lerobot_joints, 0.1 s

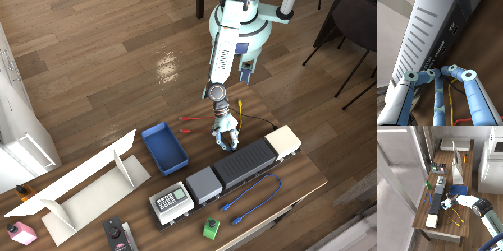R joints 0 48 85 76 27 69, 674 116 56, 48 45 -75, -53 -53 -66, 7, tips 0 -8 143, 13 4 145, -13 4 145. Torso joints 280. Base. Camera 1274 105 1190, -49 -14 -86, -28 96 0
{"j1.pos": -0.3, "j2.pos": 47.6, "j3.pos": 85.3, "j4.pos": 76.3, "j5.pos": 27.3, "j6.pos": 68.9, "grip.pos": 5, "thumb_x.pos": 0.0, "thumb_y.pos": -8.2, "thumb_z.pos": 143.0, "index_x.pos": 12.8, "index_y.pos": 3.9, "index_z.pos": 145.1, "middle_x.pos": -12.6, "middle_y.pos": 4.4, "middle_z.pos": 145.1, "t1.pos": 280.0, "forward.pos": 0.0, "left.pos": 0.0, "turn_left.pos": 0.0}

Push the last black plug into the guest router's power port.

{"j1.pos": -0.6, "j2.pos": 47.8, "j3.pos": 85.0, "j4.pos": 76.2, "j5.pos": 27.1, "j6.pos": 69.2, "grip.pos": 0, "thumb_x.pos": 0.0, "thumb_y.pos": -6.9, "thumb_z.pos": 142.4, "index_x.pos": 2.8, "index_y.pos": 1.4, "index_z.pos": 140.4, "middle_x.pos": -3.0, "middle_y.pos": 2.1, "middle_z.pos": 140.5, "t1.pos": 280.0, "forward.pos": 0.1, "left.pos": 0.0, "turn_left.pos": 0.0}
